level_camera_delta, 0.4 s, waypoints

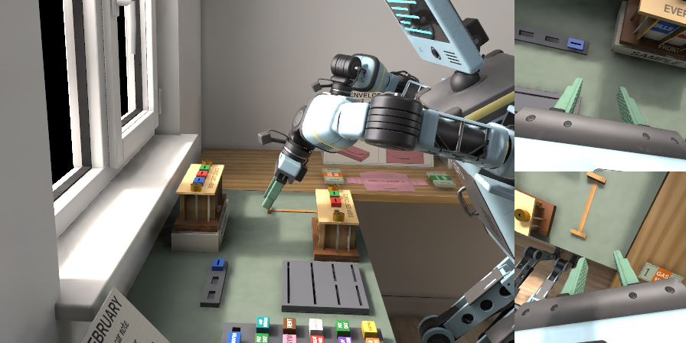R 235 412 1855, -18 98 -11, -53 0 85, 44. L 36 476 1410, -45 89 3, 6 0 100, 58. Base. Camera 634, 1 28 96, 100 -2 0

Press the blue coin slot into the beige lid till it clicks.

R500500500 L420530450501499500500 B500500500
